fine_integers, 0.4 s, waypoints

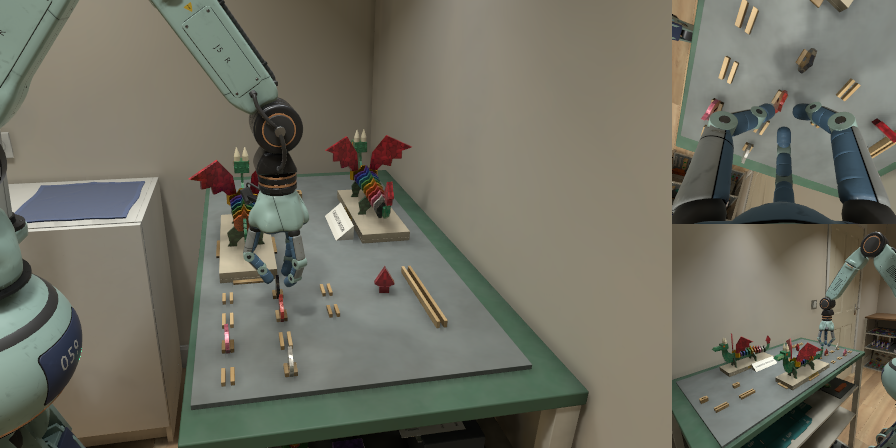R 428 57 89, 0 1 -100, 100 10 0, 25, tips 0 -21 147, 18 10 147, -18 10 146. Base. Camera 425 -735 514, 11 91 -39, 99 -11 1
42778,5666,8909,-21080,-23280,-117,2509,0,-2066,14678,1754,1024,14666,-1793,1028,14630,0,0,0

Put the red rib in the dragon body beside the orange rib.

42897,4942,7831,-21394,-23046,-89,2503,0,-2087,14686,1780,1047,14679,-1826,1042,14709,-9,3,0
